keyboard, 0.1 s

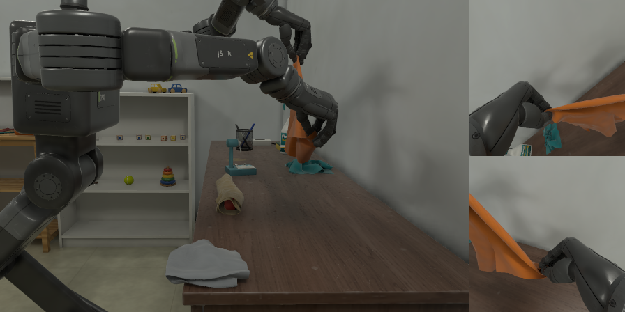R 169 99 793, 10 84 53, 99 -14 3, 0, tips 15 44 124, 25 50 126, 4 49 126, -13 47 121, -28 49 109. L 161 -67 987, 19 94 27, -98 21 -3, 0, tips 13 -42 124, 18 -52 126, 3 -48 124, -13 -47 122, -27 -49 110. Base. Camera 1108, 0 18 98, 100 -1 0

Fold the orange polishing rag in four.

-
